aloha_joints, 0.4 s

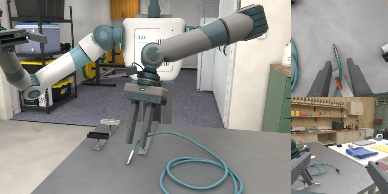R joints 17 53 26 113 -73 64 -19, 581 -409 321, 69 72 -7, 70 -70 -14, 128. L joints 101 12 -110 95 -101 59 60, 664 -62 46, 33 -18 -93, -49 -87 0, 35. Torso joints 658. Camera 1343 -31 365, -97 -1 -26, -1 100 1
[1.754, 0.206, -1.917, 1.666, -1.764, 1.034, 1.040, 0.27, 0.288, 0.923, 0.446, 1.976, -1.277, 1.112, -0.331, 1.00, 0.658]

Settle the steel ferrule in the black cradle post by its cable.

[1.752, 0.213, -1.913, 1.668, -1.764, 1.022, 1.016, 0.00, 0.289, 0.923, 0.445, 1.976, -1.278, 1.111, -0.331, 1.00, 0.658]
